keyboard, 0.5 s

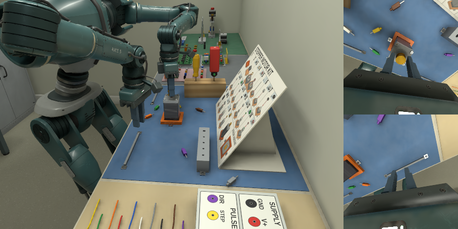R -123 405 701, -1 100 -1, -39 -1 -92, 22. L -20 391 894, 0 100 -1, 13 -1 -99, 32. Base. Camera 516, -2 48 88, 100 5 0

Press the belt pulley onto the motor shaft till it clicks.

L> r3 x32
